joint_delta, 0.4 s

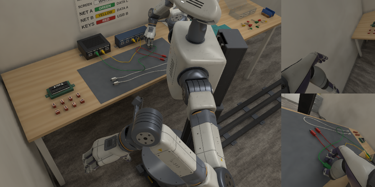R joints 71 106 -126 74 -26 66 39, 145 -625 15, 0 0 -100, 32 95 0, 22, tips 15 28 125, 23 65 126, 6 65 125, -10 40 66, -21 39 59. L joints -5 81 51 112 87 -100 16, 396 483 429, 0 0 -100, -100 0 0, 96, tips 15 12 123, 21 -106 124, 4 -106 125, -13 -107 122, -28 -104 102. Torso joints 713. Base. Camera 344 806 1097, -7 -66 -75, -100 5 4

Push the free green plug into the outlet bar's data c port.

R510503493501500496507497t500503500i500499500m500500500r500500500l500500500 L499499500501499500500500 B500500500
